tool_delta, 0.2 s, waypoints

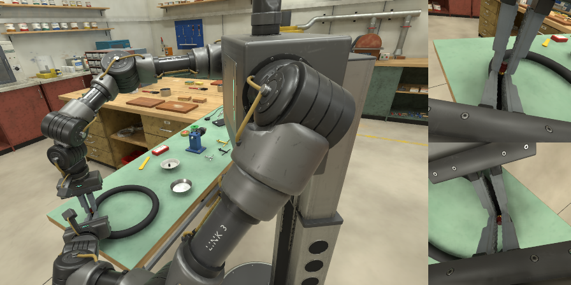R -427 500 550, 0 100 0, -93 0 -36, 9. L -424 531 542, -37 26 89, 92 -1 38, 9. Base. Camera 568, -2 46 89, 100 5 0

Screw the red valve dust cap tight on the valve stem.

R500500500500501558491 L500500500500500500491 B500500500
